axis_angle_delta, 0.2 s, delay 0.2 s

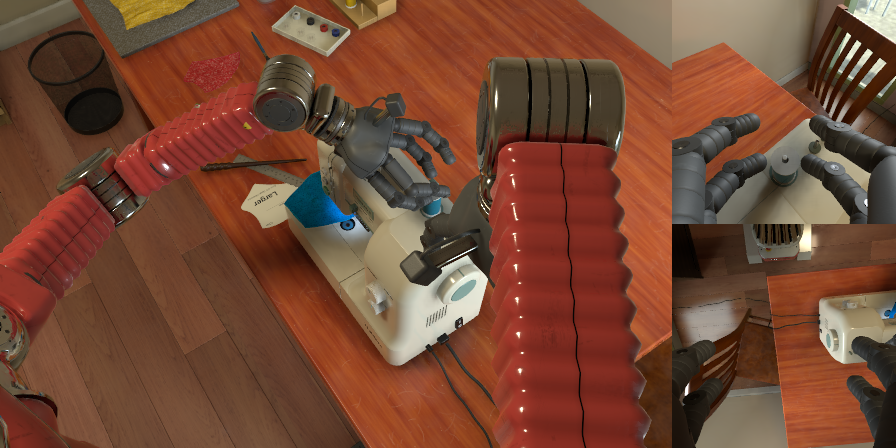R 484 -7 558, 1 2 -100, 4 100 2, 111, tips 18 -63 147, 18 63 147, -18 63 147, -18 -63 147. L 616 241 357, 61 -56 -57, -67 -74 0, 39, tips 18 28 147, 18 -27 147, -18 -22 145, -18 23 145. Camera 255 -187 1098, 24 49 -84, 86 -51 -6

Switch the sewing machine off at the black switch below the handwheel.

right position: 3.3 1.2 -8.4; rotation: 0.51 -0.26 -0.82 15.7; gripper: 8.6; thumb: 0.0 1.0 0.0; index: 0.0 -1.7 0.0; middle: 0.0 -1.7 0.0; ring: 0.0 1.7 0.0
left position: -2.6 8.0 1.6; rotation: -0.69 0.29 0.66 11.0; gripper: 2.9; thumb: 0.0 -0.5 0.0; index: 0.0 0.6 0.0; middle: 0.0 0.1 0.2; ring: 0.0 -0.2 0.1
